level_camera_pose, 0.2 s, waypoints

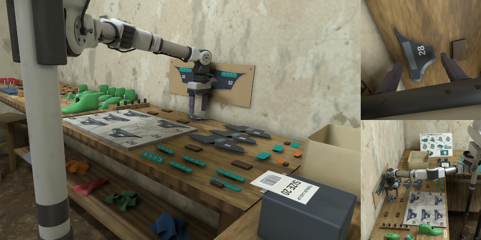R 91 232 1132, 0 100 0, -66 0 -75, 76. Base. Camera 280, 1 24 97, 100 -6 0
R523558533500600500434500425076 B500500500

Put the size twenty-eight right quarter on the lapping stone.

R523563533500600500433500426076
